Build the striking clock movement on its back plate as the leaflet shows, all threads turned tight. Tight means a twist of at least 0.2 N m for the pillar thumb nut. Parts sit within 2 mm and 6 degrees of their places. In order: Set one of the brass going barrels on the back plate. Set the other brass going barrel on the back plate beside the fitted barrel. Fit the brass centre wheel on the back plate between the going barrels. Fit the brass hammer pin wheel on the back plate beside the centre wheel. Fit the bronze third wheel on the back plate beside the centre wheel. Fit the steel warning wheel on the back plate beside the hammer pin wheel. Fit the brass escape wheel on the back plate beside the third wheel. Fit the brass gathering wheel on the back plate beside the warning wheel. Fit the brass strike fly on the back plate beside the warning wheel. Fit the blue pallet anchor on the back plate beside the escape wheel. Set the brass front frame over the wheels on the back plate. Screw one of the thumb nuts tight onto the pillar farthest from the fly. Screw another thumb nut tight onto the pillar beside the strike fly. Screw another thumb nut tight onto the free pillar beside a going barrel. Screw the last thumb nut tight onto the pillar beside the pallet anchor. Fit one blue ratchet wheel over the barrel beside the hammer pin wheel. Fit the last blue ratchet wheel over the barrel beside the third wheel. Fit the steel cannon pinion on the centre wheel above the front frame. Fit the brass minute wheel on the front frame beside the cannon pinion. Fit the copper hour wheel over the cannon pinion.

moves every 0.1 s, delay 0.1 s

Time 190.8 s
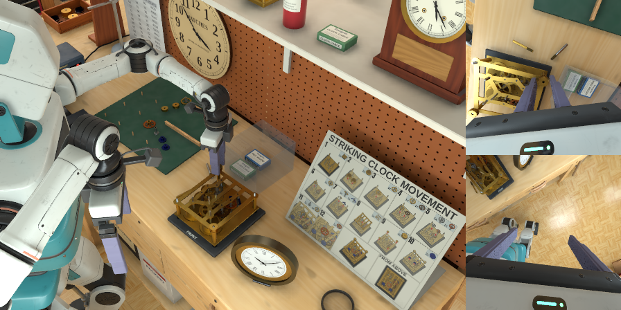C545 R448698394500600500510500400128e411660335 L489774515499600500524500597033e432706564

L500500500500445500500
L500500500500445500500
L500500500500445500500
L500501500500444500500
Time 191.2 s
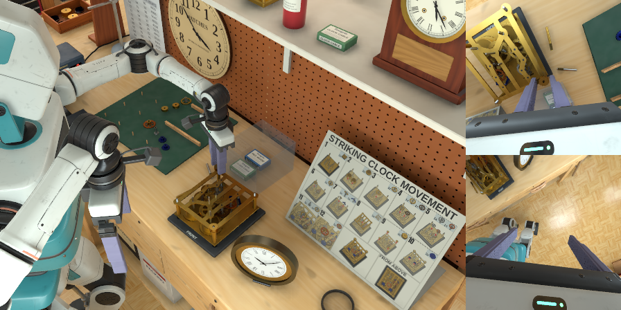C545 R448698394500600500510500400128e411660335 L489774514500600500444500583033e432706564

L500500500500444500500
L500500500500445500500
L500500500501445500485
L500500500501445500500
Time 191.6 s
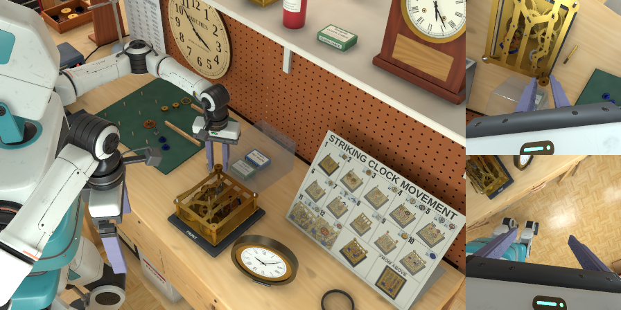C545 R448698394500600500510500400128e411660335 L489774515500600500401500514033e432707564

L500500500500449500500
L500500500500468500500
L500500500500488500500
hold
